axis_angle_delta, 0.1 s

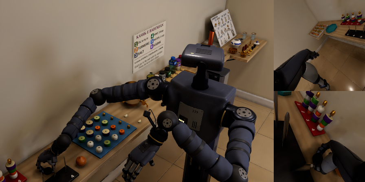R 572 -552 15, 0 -1 -100, 54 -84 1, 34, tips 14 21 124, 24 69 126, 6 71 125, -10 40 60, -21 39 54. L 545 15 367, 0 0 -100, -93 37 0, 96, tips 15 12 123, 21 -106 124, 4 -106 125, -13 -107 122, -28 -104 102. Base. Camera 1168 459 1192, -68 -50 -53, -60 80 1

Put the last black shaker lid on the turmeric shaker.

right position: -0.1 0.0 0.9; gripper: 2.0; thumb: 0.2 2.6 -0.7; index: -0.2 -1.4 -0.4; middle: 0.0 -1.3 -0.4; ring: 0.0 0.1 -0.3; little: 0.0 0.1 -0.2
left position: 0.0 0.0 0.0; rotation: 0.16 -0.01 0.99 0.1
base: 0.0 0.0 0.0
